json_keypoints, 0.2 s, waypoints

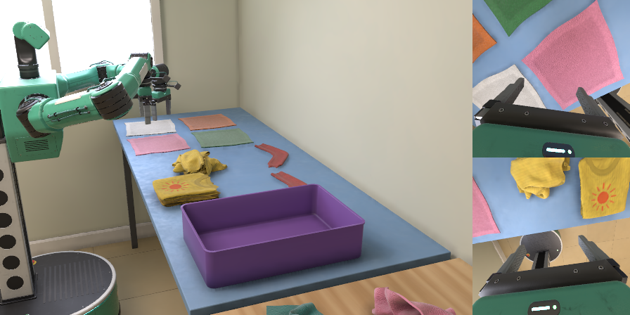R 451 -219 246, 0 0 -100, 0 -100 0, 110. L 597 243 123, 0 0 -100, -69 -72 0, 110. Base. Camera 187 -2063 740, 30 89 -34, 94 -33 -2
{"right": {"points": [450.9, -218.6, 365.9, 450.7, -153.6, 245.9, 450.6, -283.6, 245.9]}, "left": {"points": [597.3, 243.4, 243.0, 551.8, 196.2, 123.3, 641.9, 289.9, 122.7]}, "base": [0.0, 0.0, 0.000]}

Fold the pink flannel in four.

{"right": {"points": [451.3, -218.7, 366.0, 451.1, -153.7, 246.0, 451.0, -283.7, 246.0]}, "left": {"points": [608.5, 251.4, 234.0, 556.7, 211.0, 114.4, 659.0, 291.2, 113.6]}, "base": [0.1, 0.2, 0.000]}
